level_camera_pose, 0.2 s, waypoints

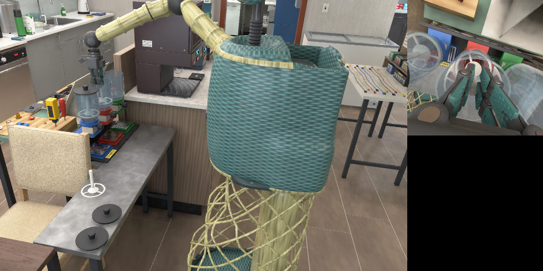R -547 600 1712, 1 100 1, 19 -1 98, 13. Base. Camera 952, 2 46 89, 100 -4 0
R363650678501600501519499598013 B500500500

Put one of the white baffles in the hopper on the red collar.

R363652678501600501519499598000
